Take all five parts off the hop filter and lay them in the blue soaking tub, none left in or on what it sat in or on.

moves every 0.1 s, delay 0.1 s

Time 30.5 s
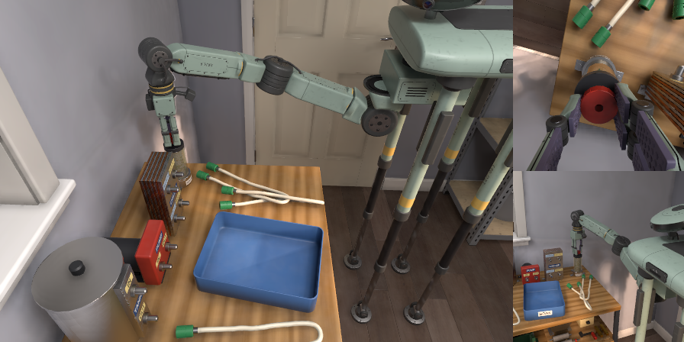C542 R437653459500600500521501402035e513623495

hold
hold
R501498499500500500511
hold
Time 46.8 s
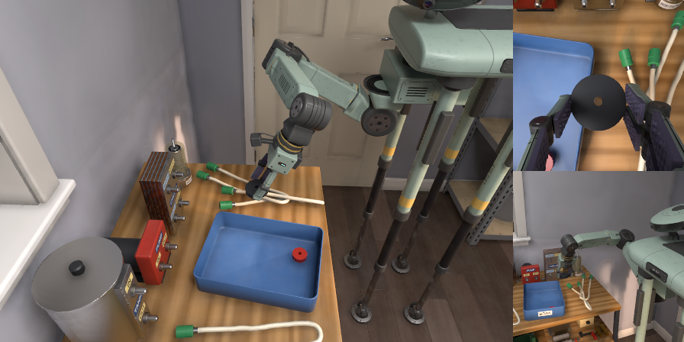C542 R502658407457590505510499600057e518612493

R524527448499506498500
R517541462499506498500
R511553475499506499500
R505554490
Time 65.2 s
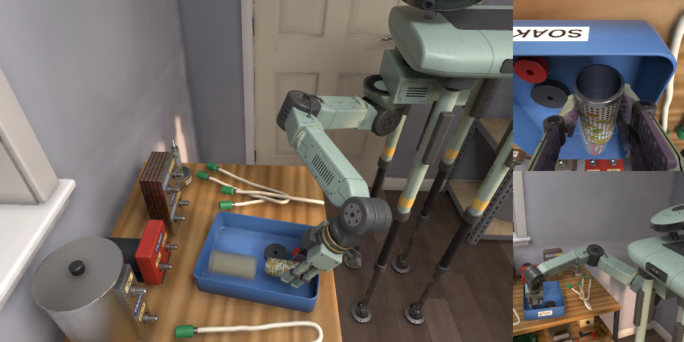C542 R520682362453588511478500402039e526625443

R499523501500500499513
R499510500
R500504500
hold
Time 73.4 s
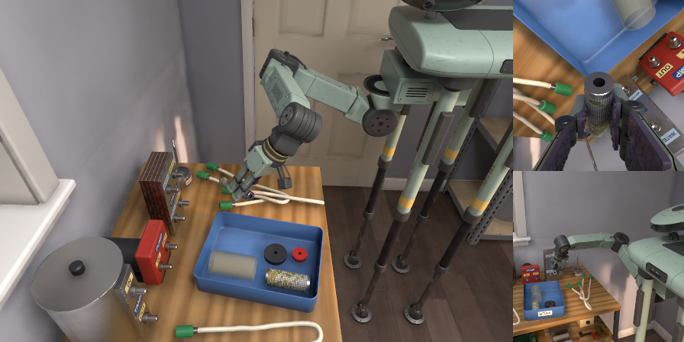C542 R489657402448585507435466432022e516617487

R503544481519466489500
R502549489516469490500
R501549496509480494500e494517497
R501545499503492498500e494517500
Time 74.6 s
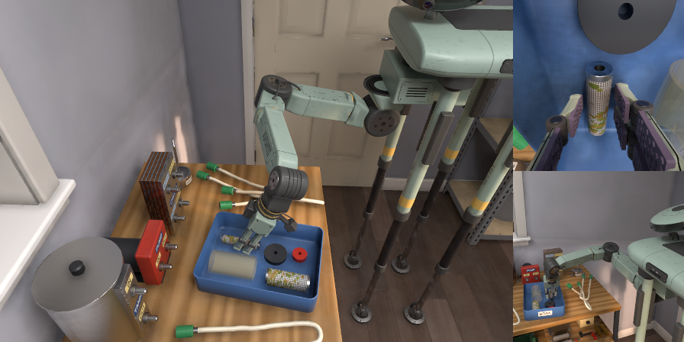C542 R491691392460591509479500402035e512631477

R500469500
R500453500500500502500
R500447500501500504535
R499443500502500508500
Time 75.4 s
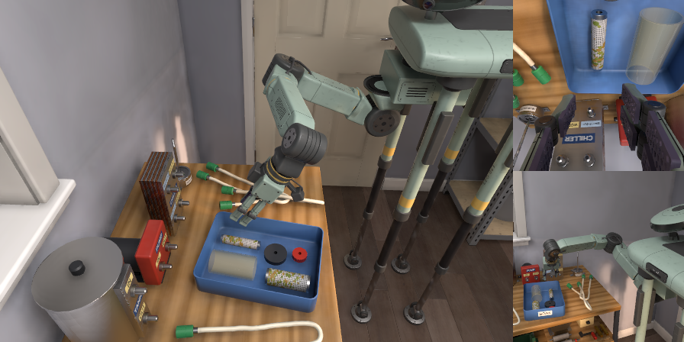C542 R491658393448585511479499402055e519613476

R500494500
hold
hold
hold
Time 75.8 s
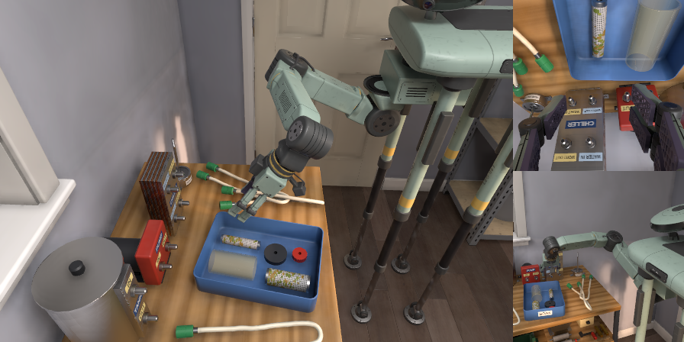C542 R490654393445583512478500402070e520611475

hold
hold
hold
hold
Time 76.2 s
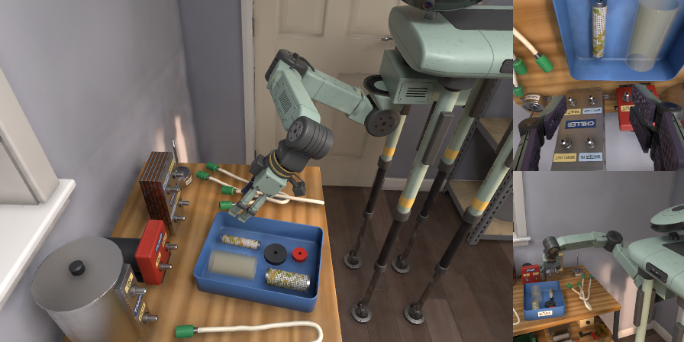C542 R490654393445583512478500402070e520611475

hold
hold
hold
hold
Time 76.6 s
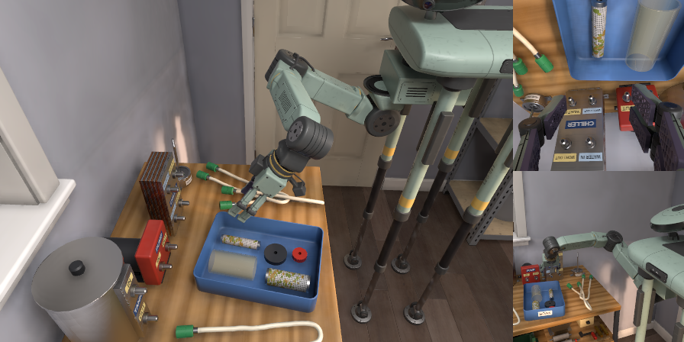C542 R490654393445583512478500402070e520611475

done
